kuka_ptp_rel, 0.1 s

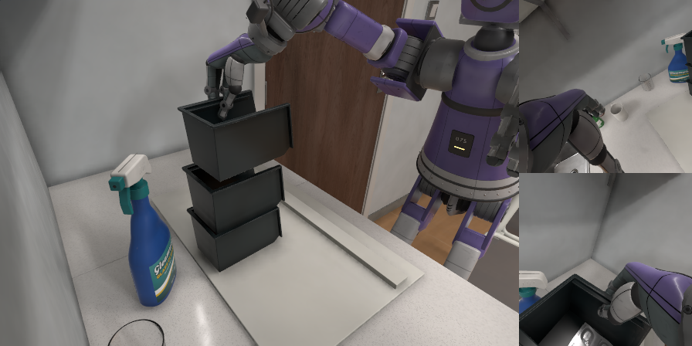R joints 141 24 -110 71 -104 103 -58, 624 -226 299, 24 -1 -97, 15 -99 5, 0, tips 16 42 124, 21 54 126, 4 51 124, -13 48 121. L joints 114 37 -46 94 63 -111 42, 543 183 363, 0 0 -100, -100 0 0, 96, tips 15 12 123, 21 -106 124, 4 -106 125, -13 -107 122. Torso joints 465. Base. Camera 926 232 492, -56 -65 -51, -76 65 0

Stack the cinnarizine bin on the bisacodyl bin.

R: PTP_REL {A1 0.09, A2 0.40, A3 -0.01, A4 0.27, A5 -0.09, A6 -0.08, A7 -0.18}
R: SET_index({index_x -0.3, index_y -1.1, index_z -0.3})
